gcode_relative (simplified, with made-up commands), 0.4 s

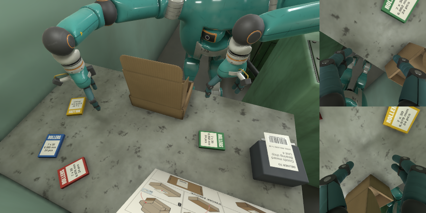R 583 -491 920, -1 0 -100, -84 -55 1, 89, tips 0 -54 145, 12 53 147, -12 53 147. L 511 -9 919, 1 0 -100, 35 -94 0, 96, tips 0 57 146, 12 -55 147, -12 -55 147. Base. Camera 924 -169 1378, -57 -12 -81, -13 99 -5

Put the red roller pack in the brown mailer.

T1 G91 G1 X6.1 Y-1.2 Z0.0 A0.0 B0.0 C0.0 S89.6
T2 G91 G1 X5.6 Y0.0 Z0.5 A0.0 B0.2 C1.2 S78.2
T2 M100 (thumb) 0.0 -11.5 0.0
T2 M100 (index) 0.0 8.5 0.0
T2 M100 (middle) 0.0 8.3 -0.1
